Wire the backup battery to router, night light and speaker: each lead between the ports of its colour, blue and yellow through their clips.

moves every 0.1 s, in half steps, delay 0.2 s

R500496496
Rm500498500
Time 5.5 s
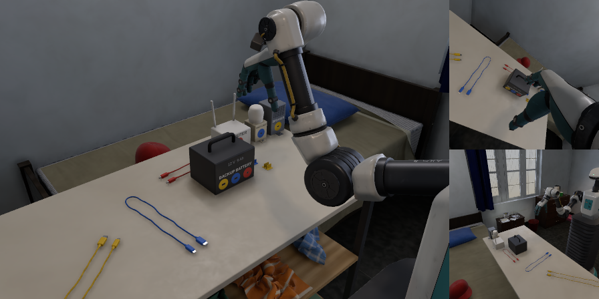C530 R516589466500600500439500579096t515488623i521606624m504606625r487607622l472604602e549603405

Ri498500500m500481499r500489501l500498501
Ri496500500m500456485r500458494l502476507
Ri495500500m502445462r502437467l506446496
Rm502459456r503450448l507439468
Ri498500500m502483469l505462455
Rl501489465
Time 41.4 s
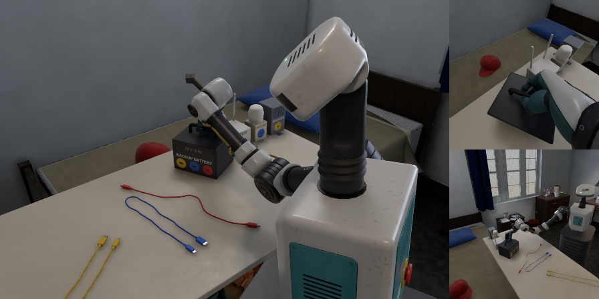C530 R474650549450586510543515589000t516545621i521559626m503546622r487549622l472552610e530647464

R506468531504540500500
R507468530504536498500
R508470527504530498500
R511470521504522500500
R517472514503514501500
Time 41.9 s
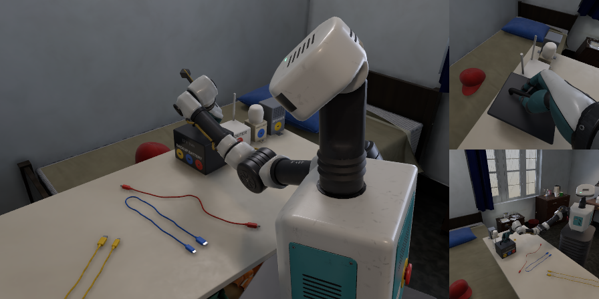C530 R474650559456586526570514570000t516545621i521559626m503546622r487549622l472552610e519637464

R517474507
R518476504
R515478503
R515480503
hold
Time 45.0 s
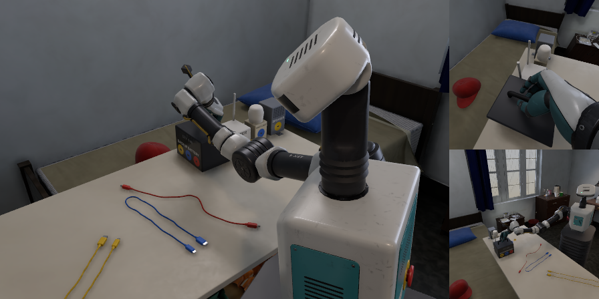C530 R476649564459585532577513563017t515532623i521568625m501560623r487563622l473562609e516631466

R509470500m501502501
R511448499t500498500
R508436498
R503440496500502500500l499501500
R501452497
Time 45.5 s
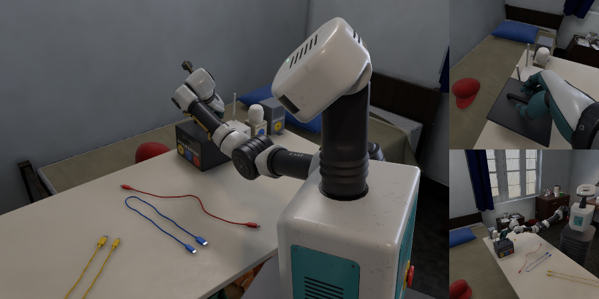C530 R477645564460586532577513563031t515524624i521570625m504570625r487571622l473572609e516629467

R500472496
hold
hold
hold
Rt500498501i500503501m500498499
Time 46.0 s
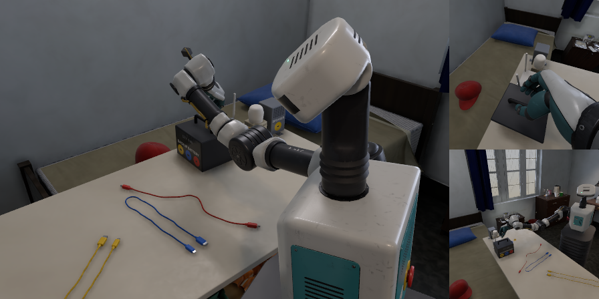C530 R478635564460586532577513562032t515523624i521570625m504570625r487571622l472573609e514623468

Rt500489502i499513503m501487491r501494497l501497499
Rt500477502i497526502m501475474r502477482l504482493
Rt500470499i495529498m502477460r502469460l506470478
Rt500476497i495521496m501488466r502479453l505472461
Ri498510497m501497480r501494468l502486462
Ri499504498m501500489r500500487l501496477
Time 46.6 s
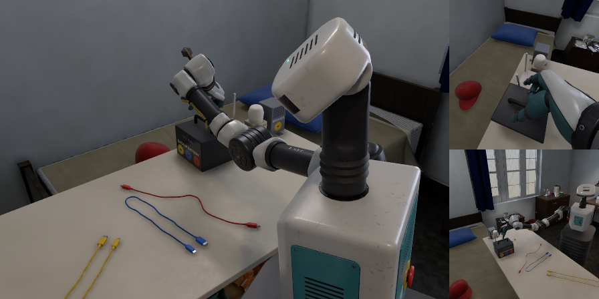C530 R478636564460586532577513562060t515497625i517599626m505544591r489542592l478547594e514624468

Rr500500498
Rr500500498l501500498
Rm500500499r500500498l501500498 B502503506
Rr500500498 B506511520
R497494495r500500498l500500498 B511522537
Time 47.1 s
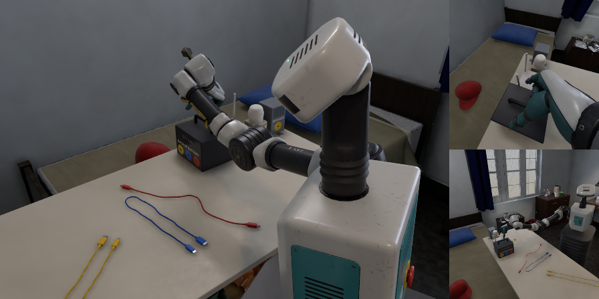C530 R477636564460586532577513562069t515488623i515602625m507544575r490540569l479538563e514624468

Rr500500498 B515531551
B518536561
Rl500500499 B519538565
R509496500500500500500 B518538565
B516534558
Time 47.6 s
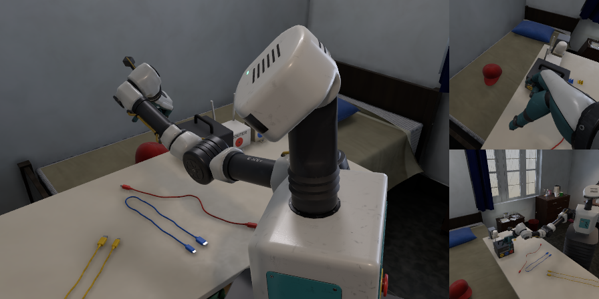C530 R428635539455586524565513575069t515488623i515601625m506544575r490540567l479539560e486623453

R509494500 B513527547
B510519533
B505508515
hold
hold
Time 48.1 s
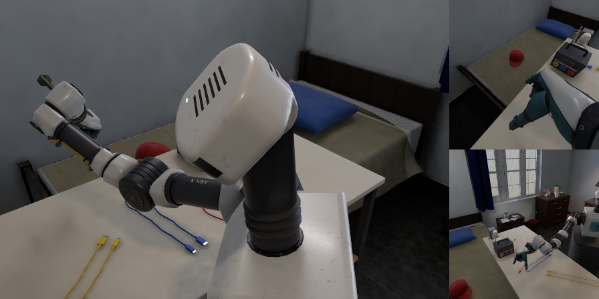C530 R385635506452586516551513585069t515488623i515601625m506544575r490540566l479539560e454624430

hold
hold
hold
hold
hold
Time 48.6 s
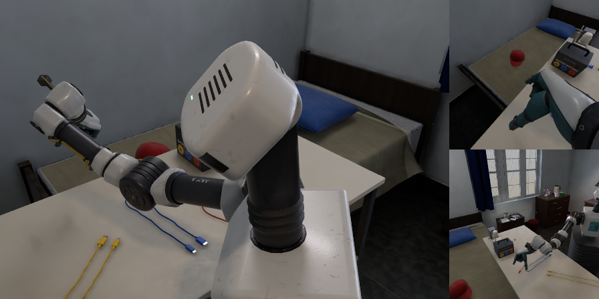C530 R386635507451586516551513585069t515488623i515601625m506544575r490540566l479539560e453623429

hold
R505506497497490495500t500509501i499491500
R509520495494480489500t500511501i499489500
R514542497489462481500t500514501i500489500
R520558496487448475500t500512500i500490500
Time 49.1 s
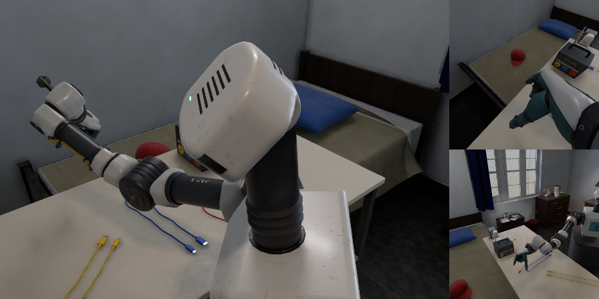C530 R385637506453587512547513587062t515493624i515596626m506544575r490540566l479539560e453624429

R525566496485438472500t500512500i500488500
R528566494485430472500t500512500i500489500
R532562492487428475500t500511500i500489500
R534558491490426478500t500510500i500489500
R535552492492426481500t500509500i500494500
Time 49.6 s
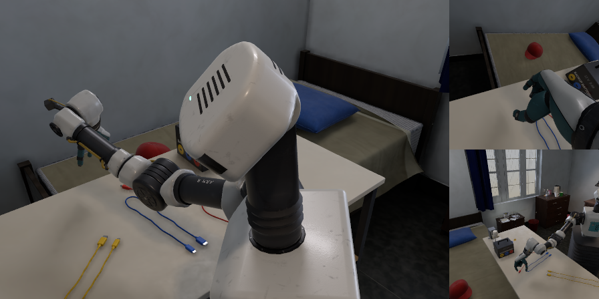C530 R392653505476595483502518598034t515512625i515578626m506544575r490540566l479539560e459628435

R537548493494424485500t500499500
R537544493496424489500t501512497i502485496m500500498r500501498l500501499
R540542494498422492500t500504500i500498500m499500500r500501500l500501500
R539536497501424497500t501514497i502488497m500500499r500500499l500500499
R539532497503424501500t502526492i503477491m500500497r500500497l500500497
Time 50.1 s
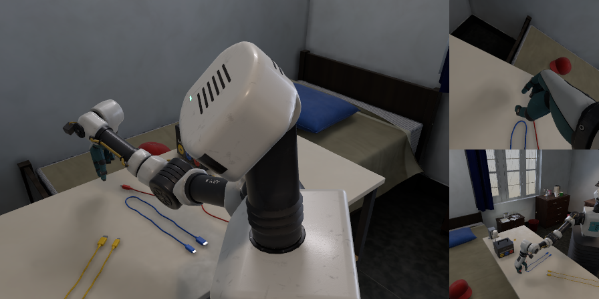C530 R402667503507596472444527578014t515525623i516563624m506543573r490540565l479539559e467632441

R538526500505422504500t500497501i499505501m500500501r500500501l501500500
R537522500507422508500r500500501
R535516501508424511500r500500502l500500502
R531510503512426514500
R530502504515426519500
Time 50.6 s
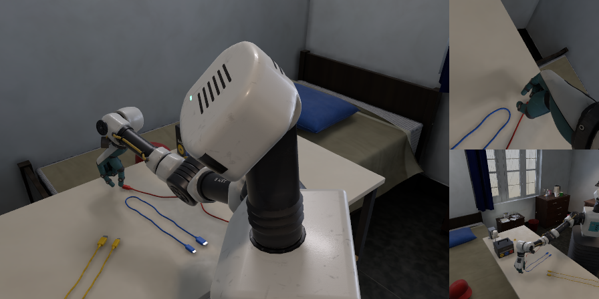C530 R411676504520597485406523526012t515528624i515565625m506543574r490540566l479539559e476634447

R527498504517428523500
R525496504521430525500
R522496506522430527500
R519498506525432530500
R515498506527436533500
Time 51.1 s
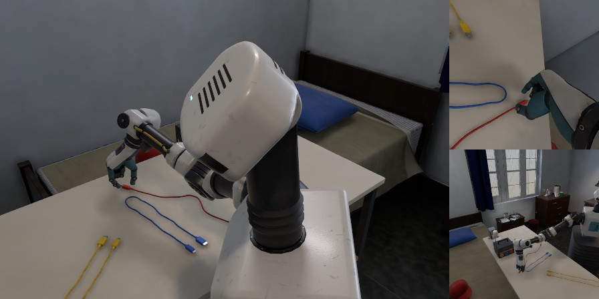C530 R417678507504600509406506465017t515524624i515568625m506543575r490540566l478539560e486635452

R512496505528440535500
R510492506530440538500
R509490504532444537500
R506486503532450537500
R505484502523464530500
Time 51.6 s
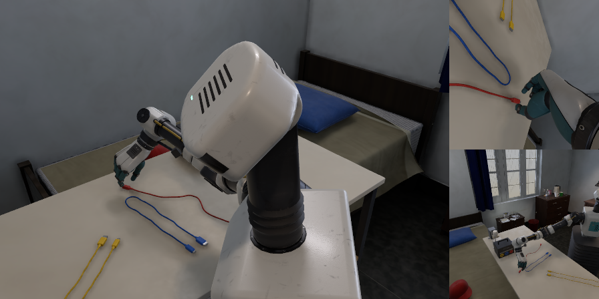C530 R418677510464590524439497421017t515524624i515568625m506543575r490540566l478539560e496633457

R504486500516476521500
R504490498508488511500
hold
R502496495
hold
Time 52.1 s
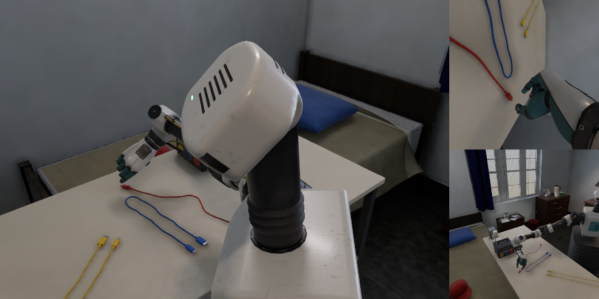C530 R418674512441576526460500408017t515524624i515568625m506543575r490540566l478539560e500632459

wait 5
R503494494
hold
hold
hold
R503504496502500504500t500501500i500499500
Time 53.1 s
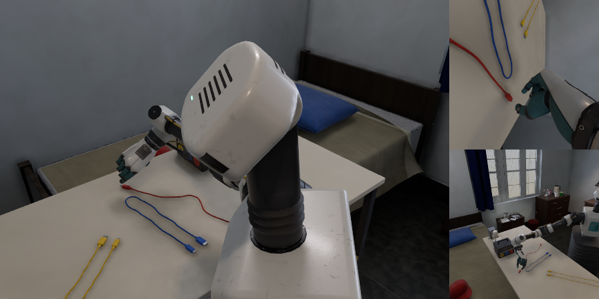C530 R418674511441577526460500408017t515524624i515568625m506543575r490540566l478539560e501632459

R505514497504500507500t500506499i500495499m500500499r500500499
R507526496505500513500t500503500i500497500r500501500
R507532496506500515500t500506499i501495499r500500499l501500499
R505532497507500512500t500499500i500501500m500500501r500500501l501500500
R503524496504500507500t500499500i500501500m500500501
R502516495i499502501
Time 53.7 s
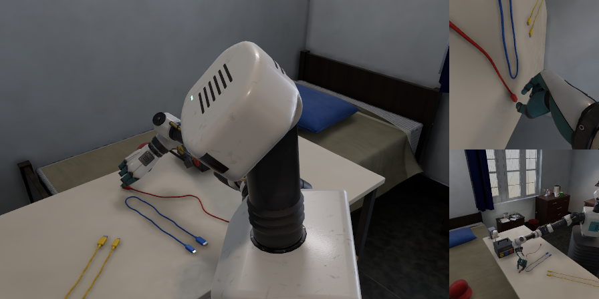C530 R418680511435571528460500408011t515529624i516565625m506543574r490541566l478539559e504634458

R502506495
R503500496
hold
Rt500504501i500494500
hold
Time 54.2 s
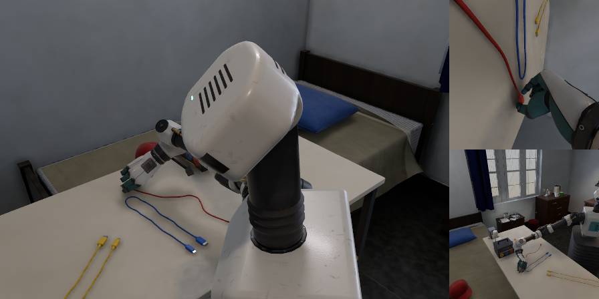C530 R418684511433568529460500408012t515528624i515566626m506543574r490540566l479539560e504635458

Rt501505500i501493499
Rt500506499i501492499
Rt501506500i501493500
Ri501494500
Rt500501500i500496499
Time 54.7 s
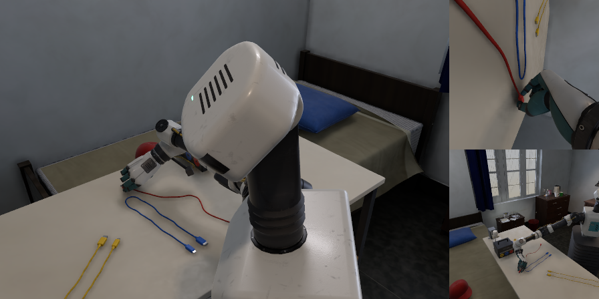C530 R418684511433568529460500408004t515533624i515561626m506543574r490540566l479539560e504635458

Rt501507497i502490496m500500499r500500498l500500499
Rt502513495i503484494m500500497r500500497l500500497
Rt502517493i504481492
R504498498i503482493m500500497r500500497l501500497
R504496498i503481492m500500497r500500497
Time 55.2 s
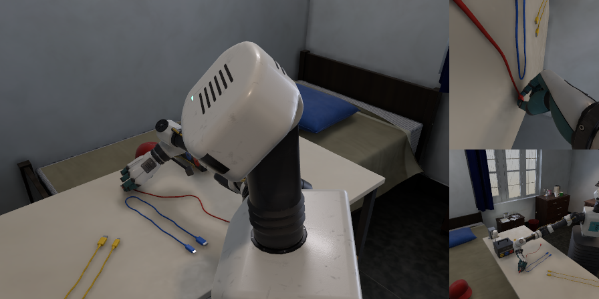C530 R418684511433568529460500408000t515536624i516558626m506543573r490540565l479539558e504635458

R503492496i502481493m500500497r500500497l501501498
R503480496m500500497r500500497l500500498
R503466496t502511497i502487496m500500497l500500498
R504452495t501507498i501492497m500500497r500501497l500500498
R504452495m500500497l500501498
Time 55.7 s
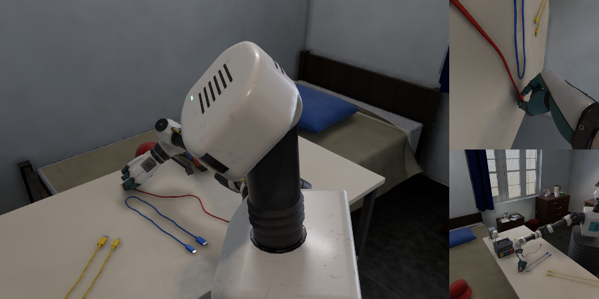C530 R418683512433569529460500408000t515536624i516557626m506544569r490540560l479540554e505635458

R502464495m500500497
R501476497m500501498r499501499l500501499
R501486497
hold
hold
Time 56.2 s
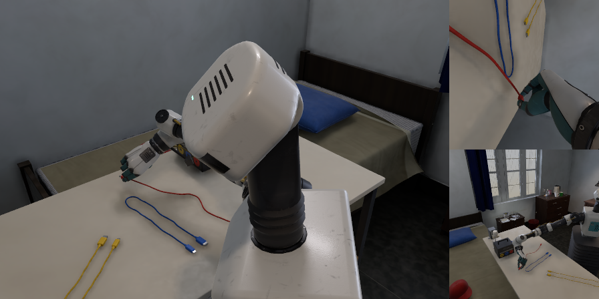C530 R418674511433569529460500408001t515535624i516557626m506544564r490541557l479541552e508632460

hold
R504494503499510498500
R506492511497522495500
R511488524494540489500
R514486534491556487500
R517486539488568486500
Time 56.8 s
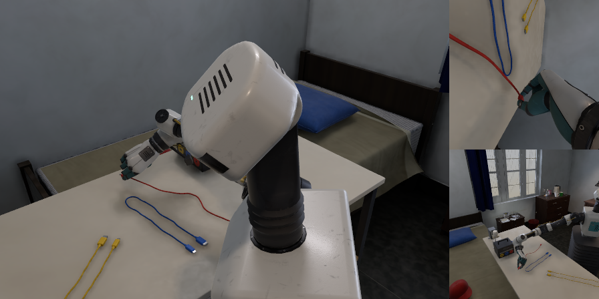C530 R418674513437570533454500411001t515535624i516558626m506545564r490542557l478541552e510632460

R520484537489572488500t501509497i501491497r500501499
R524484535489572492500t502511497i502489496m500500499
R525486530491570496500t502513496i502486495r500501499l500501499
R528486521495566498500t502515495i503485494
R530486513498562501500t502517494i503483494
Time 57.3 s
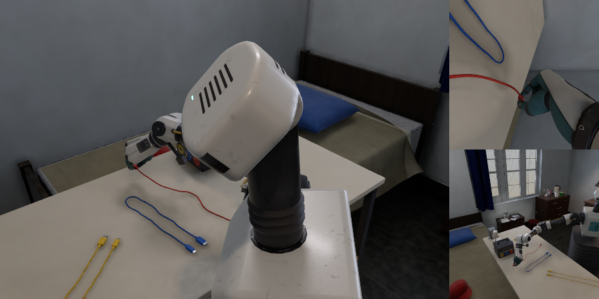C530 R424671524470580552413500450001t515535624i516557626m506545564r490542557l478541552e520629462

R534488509500560500500
R540488506504560500500t502515495i502485494
R543488504506562499500t503517494i503483493
R549488498511568499500
R557488492514572497500
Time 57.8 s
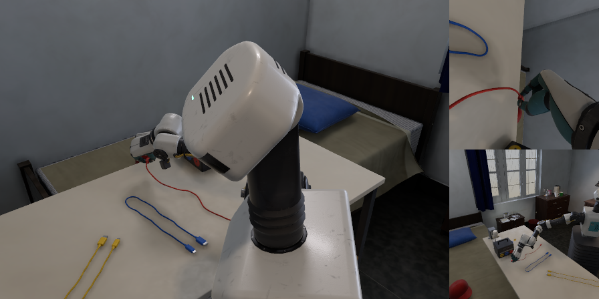C530 R433669529503581558400501503000t515536624i516557626m506545563r490542556l478542551e525630461

R562486489517572493500
R567486489517572489500
R564492492514562488500
R561496499510548490500
R549498505507528492500
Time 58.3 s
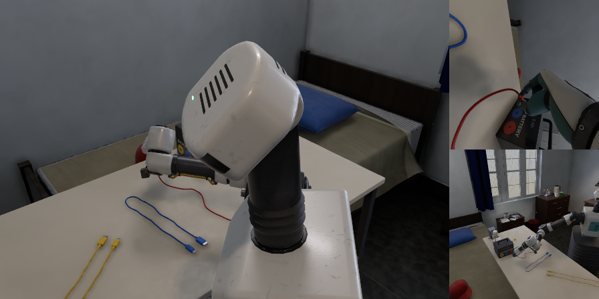C530 R448667528541573554420500560000t515536624i518557626m506545563r490542556l478542551e521642456

R534500509502514495500t503513496i500487495
R517500507t502508498i499493498
hold
hold
Ri501491497
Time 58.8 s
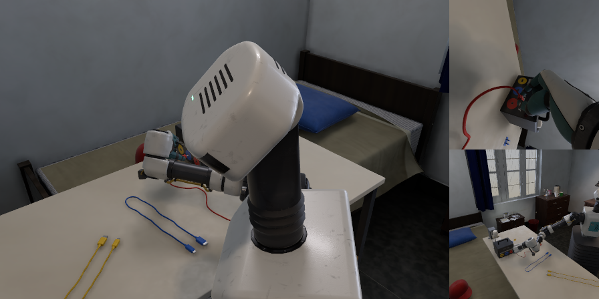C530 R459667529557568546437500577001t516535624i516557626m506545563r490542556l478542551e519645454

hold
hold
hold
hold
R502496499
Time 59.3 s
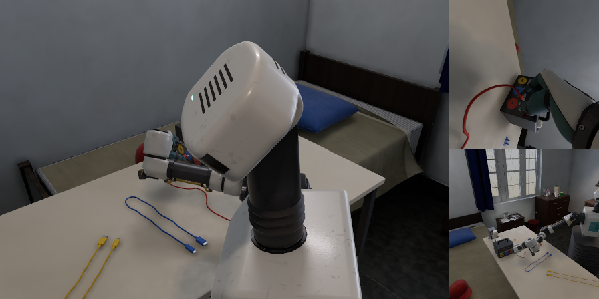C530 R459667529557568546436501577001t516535624i516557626m506545563r490542556l478542551e519645454

hold
R502496499
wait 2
R504502500
R506508503
R508518507502502499500
R510526510501504502500
R514532513
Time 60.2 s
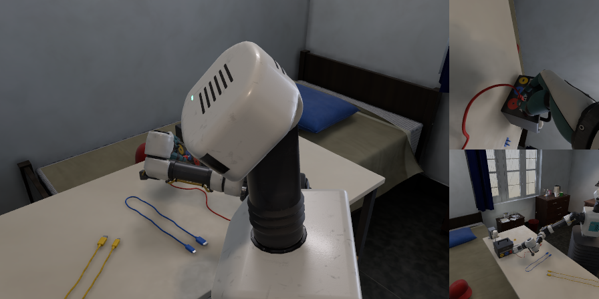C530 R460669530557568546437501577001t516535624i516558626m506545563r490542556l478542551e519645454

R517530514501502502500
R516522512
R515512510500502500500
R513502507
R512498505
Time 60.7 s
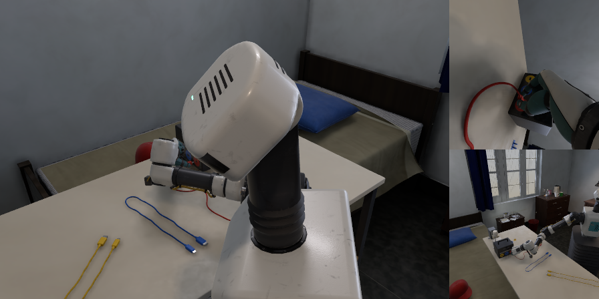C530 R463677534557568545438500579001t516535624i516558626m506545563r490542556l478542551e519647452

R511496503
R509494504
R507494501
R506496499t499508497m500500501l501499501
Rt499509497
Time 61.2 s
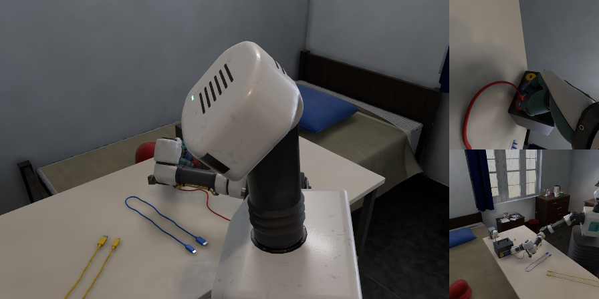C530 R465677536558569545439500579001t516535624i516557626m506545563r490542556l478542551e521645453

R504496500t499511496i502489496
Rt500513496i502487495m500500499
Rt500514496i502486495l500501499
Rt501516495i503484494
Rt501517494i503483493
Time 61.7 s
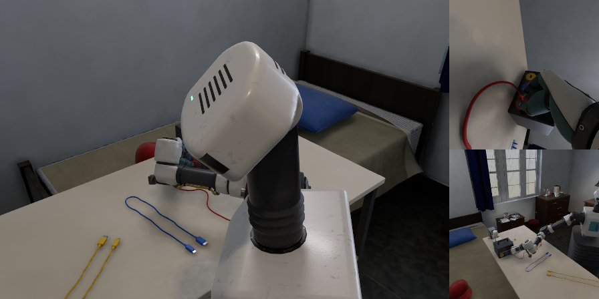C530 R465677536558569545439500579000t516535624i516557626m507545563r490543556l478541551e521645454

hold
hold
R505496502
R508496502
hold
